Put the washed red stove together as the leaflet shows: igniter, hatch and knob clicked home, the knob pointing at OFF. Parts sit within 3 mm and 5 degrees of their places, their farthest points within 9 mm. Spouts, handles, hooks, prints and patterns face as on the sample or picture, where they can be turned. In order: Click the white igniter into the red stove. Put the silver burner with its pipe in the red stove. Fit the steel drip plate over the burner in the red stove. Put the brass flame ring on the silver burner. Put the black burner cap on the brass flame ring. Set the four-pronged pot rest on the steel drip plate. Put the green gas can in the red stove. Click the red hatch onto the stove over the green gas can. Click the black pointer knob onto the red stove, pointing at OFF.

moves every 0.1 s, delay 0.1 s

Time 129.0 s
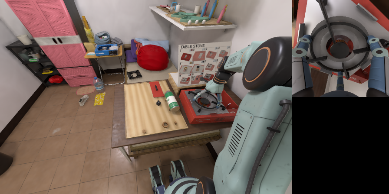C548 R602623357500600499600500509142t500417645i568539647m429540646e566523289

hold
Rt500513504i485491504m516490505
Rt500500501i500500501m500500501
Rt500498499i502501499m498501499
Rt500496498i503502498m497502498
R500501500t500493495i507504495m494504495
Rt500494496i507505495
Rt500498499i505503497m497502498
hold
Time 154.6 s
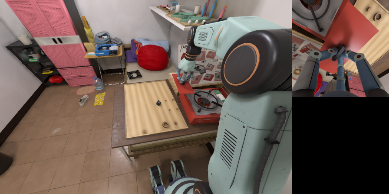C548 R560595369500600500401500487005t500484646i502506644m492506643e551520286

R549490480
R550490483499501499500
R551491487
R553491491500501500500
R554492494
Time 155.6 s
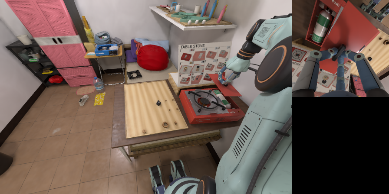C548 R616589359500600500400500490005t500484646i502506644m492506643e569522286

R547524510
R539534510500501500500
R531541509500501500500
R520544506500501499500
R511542504
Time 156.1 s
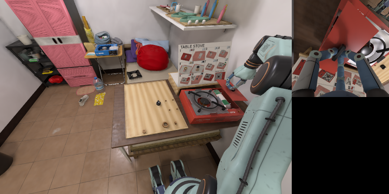C548 R638608364500600499400500492005t500484646i502506644m492506643e586537297

R505534502
R502523501
R500511500
hold
hold
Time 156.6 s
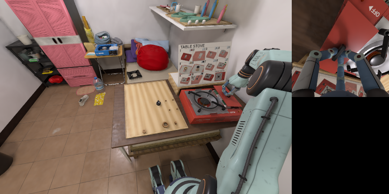C548 R640619365500600499400500492005t500484646i502506644m492506643e588540299

hold
R498503498500497501500
R497507496499493501500
R499509497499494501500
R500509499
R500508500500500501500
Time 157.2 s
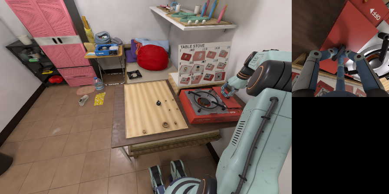C548 R639621364499600498401499486005t500484646i502506644m492506643e588540299

R500505501
R501503502501500498500
R501502502502500496500
R500502501
R499501499
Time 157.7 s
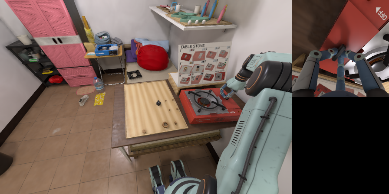C548 R640624365502600500401502485005t500485645i502506644m492506643e587540299

hold
hold
R499504500
R499508500
R500512500m528483475
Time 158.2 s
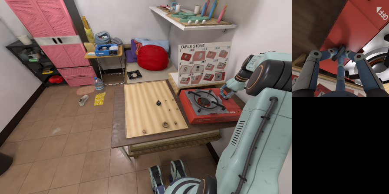C548 R639625365502600501401502485005t500484645i502506644m492506643e587539299

R500516500
R499519500
R499521500
R499521500
R499520500t500528483
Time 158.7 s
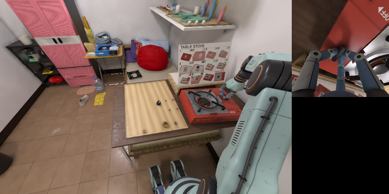C548 R640625365504600502401504485005t500485644i502507644m493506643e587539300

R499515500
R499509500
R499503500
R499498500
R499497500
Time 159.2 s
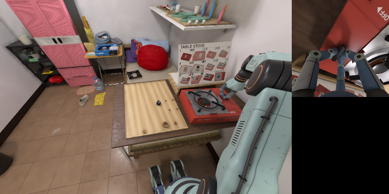C548 R639625364502600500401502485005t500485645i502506644m493506643e587539299

Rt500529482
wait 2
R499498500t500516492i484488487m515490489
R499499500t500499500i499500500m501500500
Rt500498500i502501500m498501500
Rt500497500i503502500m497502500
Rt500497499i503502499
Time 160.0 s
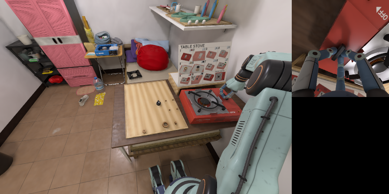C548 R639624364502600500401502485011t500481646i505508645m490507644e587539299

Rm498501500
Rt500499500i503501500
R500499500t500496501i513505502m492504502
R500492500i514504502m491504502
R498483500i512503502m492504503
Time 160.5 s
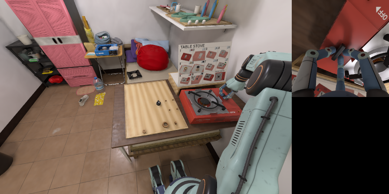C548 R639624364502600500401502485023t500477646i513511645m485510644e587539299

R488474500503500498500t500498501m495502502
R474469500507500496500i503501500
R460473499512500494500t500499500m498501500
R451482499515500493500i501500500
R446490499517500494500
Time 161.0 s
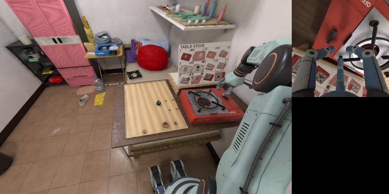C548 R627611365509599513402511486035t500474647i522513646m478513647e576527291

R446495500517500495500
R447499499516500497500
R447501499515500499500
R446502499513499501500
R447504500511499502500
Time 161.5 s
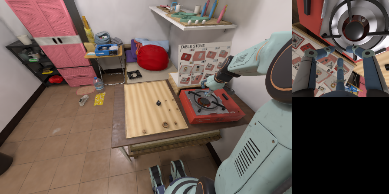C548 R598609365515589542403521491036t500474646i522513646m477513646e557513272

R448505501507499504500
R447505501502498506500
R447505502497498507500
R447505502492499507500
R447507502488499507500
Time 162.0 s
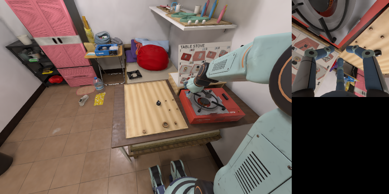C548 R566612366506589545401512490036t500474646i522513646m477513646e550510266

R447508502486499506500
R447510503484499505500
R448512503482499503500
R448517503481499502500
R451521502482500501500
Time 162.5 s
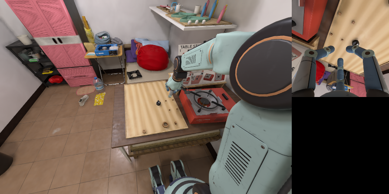C548 R540617366499598520401502487036t500474646i522513646m477513646e547515276

R458527502485500500500
R468530501489500499500
R482526500
R493520500
R499511500
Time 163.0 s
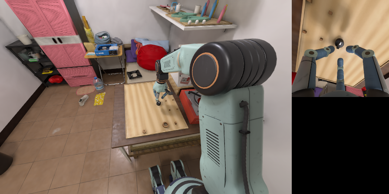C548 R523632366501600500401501488036t500474646i522513646m477513646e539526294

hold
hold
hold
R500505499500497500500t500503499i496498499m504498499
R500510498500496500500t500511496i486492494m514492494
R500514498500497500500t500505498i493496497m507496497
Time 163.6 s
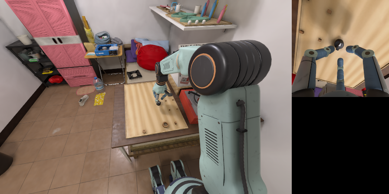C548 R523634366500600500401500486035t500475646i521512646m478513646e539527294

R500515499t500513495i485491492m516491492
R500513500t500495503i508504504m493504504
R500510500
R500506500
hold
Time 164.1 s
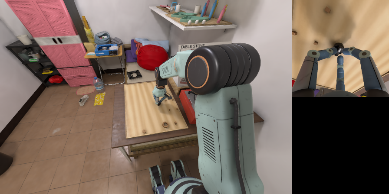C548 R523640366500600500401500483023t500479646i516509645m484509645e538529297

hold
hold
R501500500t500505500i495498500m505497500
hold
R502500500t500506500i495497500m505497500
Rt500505500i495497500m505497500
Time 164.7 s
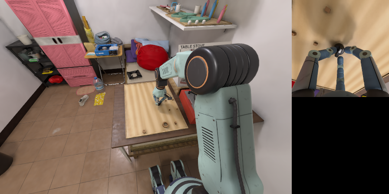C548 R523641366500600500401500483021t500482647i516510647m484509647e538529297

Rt500505500i495497500m505497500
Rt500501500i495497500m505497500
Ri494496499m500499499
Rt500503499i498498499m502498499
Rt500509496i492495495m509494495
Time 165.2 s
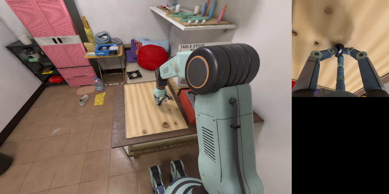C548 R523641366500600501401500483015t500482648i512508648m487508647e539529297

hold
hold
R501491500t500508497i495495497
R502481500500502500500t500509496i494494496m507494496
R509469498500508500500t500510496i493494495m508493495
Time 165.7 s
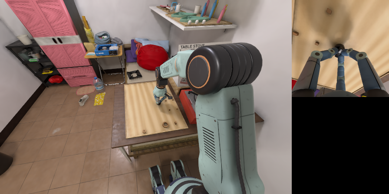C548 R524637366500600501401500484008t500485647i507507645m493507645e539528295

R518461496499513500500t500510495i492493494m508493494
R530460493499516500500t500511494i491493494m509492494
R540464491500518500500t500512494i491492494m509492494
R546472489500519500500t500513494i490492494m510491493
R549477488499519500500t500514493i490491493m511491492
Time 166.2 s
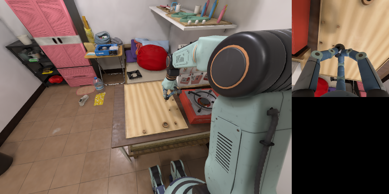C548 R538619362500600501401500511006t500485647i506506644m494506645e544520286

R551481488499519500500i489491492m512490492
R552485487500519499500t500515492i488490491m513490491
R553487487500519499500t500516491i487489490m513489490
R553489487499519499500t500517491i486489490m514489489
R554490487499519499500t500518491i485488489m515488489
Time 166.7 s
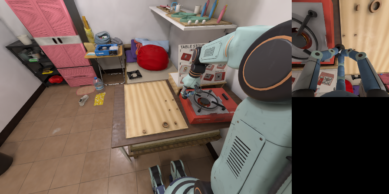C548 R566610355500600500411499545005t500485646i506506644m494506645e552515278

R553490487500519499500t500518490i484488488m516487488
R553489487500519499500t500519489i484487487m516487487
R553489487500519499500t500520489i483487486m517486486
R553490488500519499500t500521488i482486485m518486485
R553491487499519500500i481485485m519485484
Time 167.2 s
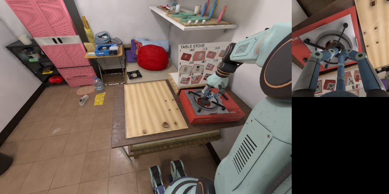C548 R595605348500600501432500574005t500486646i506506644m494506645e558514275

R553491487499519500500t500522487i480485483m521485482
R553492487500519499500t500523487i479485482m522485482
R553495487500518499500t500523486i478485481m522484480
R554498486500519499500t500524486m523484480
R554505486499519499500t500525485i477483479m524483479
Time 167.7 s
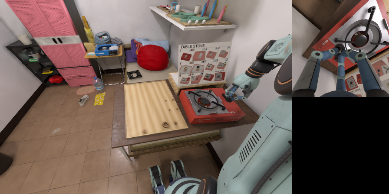C548 R627601340500600500466500594005t500486646i505506644m495506644e571518278

R551513487499519499500i476483479m524483478
R540524490500516499500t500525484i475483478m525482477
R529531493500513499500
R516529496500508499500
R506522498500504499500
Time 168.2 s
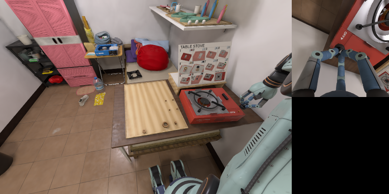C548 R646612335500600499491501600004t500486646i505506644m495506644e582523282

R500511500
R499504500
hold
hold
hold
R500502501499500500500
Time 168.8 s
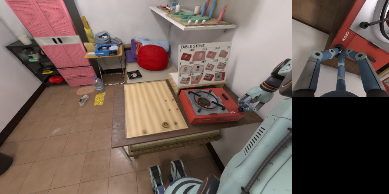C548 R646616335501600500493500600004t500486646i505506644m495506644e584525283

R500504501497500500500
R500505501497500500500
R500505501498500500500
R500505500
R500506500
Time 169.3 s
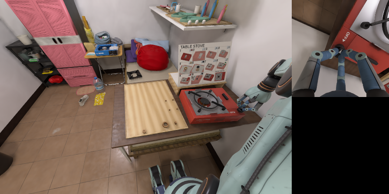C548 R646618335501600496493504600004t500486646i505506644m495506644e585526285

R500506500
R499505500
R499504500
R500504500
R500503500
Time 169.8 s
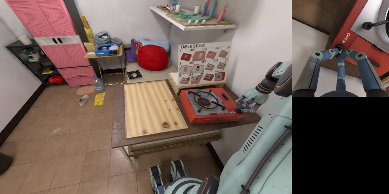C548 R646621335501600496493504600004t500486646i505506644m495506644e585527285

hold
hold
R500504500
R500508500
R500512500
R500516500
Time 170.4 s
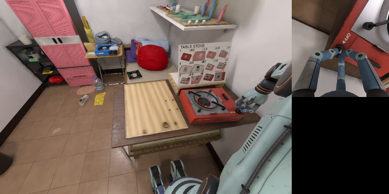C548 R646622336501600496493504600004t500487645i505507644m495507644e586527286

R500520500
R500522500
hold
Rt500524486i476482478
R500516500
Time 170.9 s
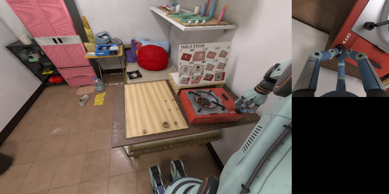C548 R647622336502600496493504600004t500487645i505507644m495507644e586528287

R500510500
R500504500
R499499500
R499498500
Rt500525485
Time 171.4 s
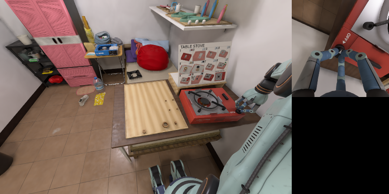C548 R646622335501600496493504600004t500487645i505507644m495506644e585527286

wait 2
Rt500513493i487490490m514490490
R500499500t500499500i499500500m501500500
Rt500498500i502501500m498501500
Rt500496500i503502500m497502500
Rt500495500i507503500m493503500
Rt500494500i509502501m491503501
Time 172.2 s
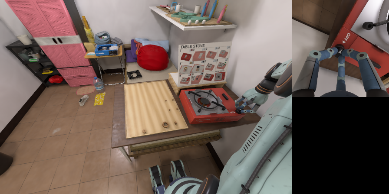C548 R646622335501600496493504600012t500483646i508509644m492509645e585527286

Rt500498501i508502502m492502502
Rt500495501i509503502m491503502
R500494500t500484500i517509501m483508501
R500487500t500479500i520511500m480510500
R500478500i516508500
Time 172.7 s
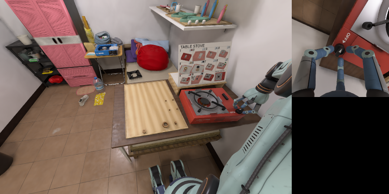C548 R646619335501600496493504600052t500464647i528517647m471517647e585527285

R500471500501500499500
R500466500503500496500
R499465499506500493500
R499466499506500493500
R499469499506500494500
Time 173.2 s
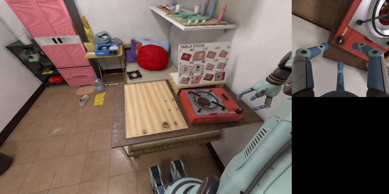C548 R646601335509600503493497600070t500457647i537521646m463521646e578520278

R500477500504500496500
R500485500503500497500
R500493500
R500498500
hold
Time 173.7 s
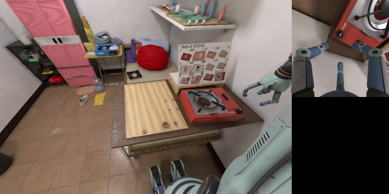C548 R646594335514599508493493599070t500457647i537521646m463521646e574517275

hold
hold
hold
hold
hold
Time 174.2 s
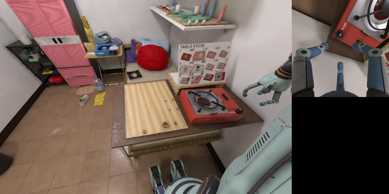C548 R646594335514599508493493600070t500457647i537521646m463521646e574517275

hold
hold
hold
hold
hold
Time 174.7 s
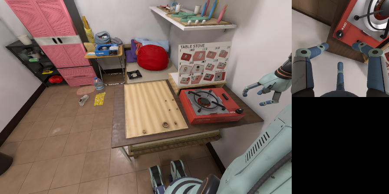C548 R646594335514599508493493600070t500457647i537521646m463521646e574517275

done
